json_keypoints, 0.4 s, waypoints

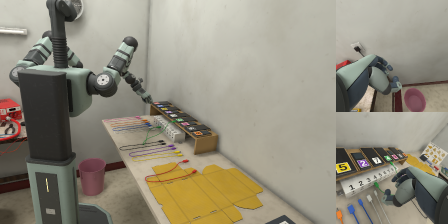R 418 -386 193, 29 -22 -93, -59 -81 1, 15, tips 14 20 91, 14 59 91, 5 36 62, -8 34 56. L 595 135 201, 41 -29 -87, -57 -82 0, 11, tips 15 -23 90, 14 -56 91, 6 -36 62, -8 -34 55. Base. Camera -1002 -581 647, 94 4 -33, 7 -99 8
{"right": {"points": [382.8, -359.1, 304.4, 428.3, -371.7, 192.7, 408.0, -399.6, 192.9], "thumb": [14.4, 20.3, 90.8], "index": [14.2, 58.5, 91.3], "middle": [5.4, 36.3, 62.0], "ring": [-8.5, 34.0, 55.6]}, "left": {"points": [546.4, 169.5, 305.2, 586.5, 122.3, 201.3, 604.2, 147.6, 201.3], "thumb": [14.5, -22.8, 90.3], "index": [14.5, -56.4, 91.4], "middle": [5.6, -36.2, 61.9], "ring": [-8.3, -33.9, 55.2]}, "base": [0.0, 0.0, 0.000]}

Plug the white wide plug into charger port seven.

{"right": {"points": [410.2, -350.2, 146.2, 446.5, -381.4, 34.8, 416.1, -398.1, 34.9], "thumb": [14.6, 20.7, 90.6], "index": [14.2, 58.6, 91.3], "middle": [5.4, 36.2, 62.0]}, "left": {"points": [547.2, 168.8, 305.0, 587.1, 121.5, 201.0, 605.0, 147.0, 201.0], "thumb": [14.6, -22.0, 90.3], "index": [14.5, -55.8, 91.3], "middle": [5.6, -36.3, 61.7], "ring": [-8.4, -33.5, 55.1]}, "base": [0.1, -0.1, 0.000]}
